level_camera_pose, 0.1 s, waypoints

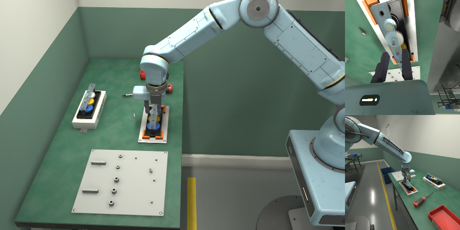R -51 679 830, 0 100 1, 100 0 -5, 29. Base. Camera 741, 0 65 76, 100 0 0
R487670457500600501600500495029 B500500500

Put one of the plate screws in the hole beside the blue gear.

R486667458500600501598500481029
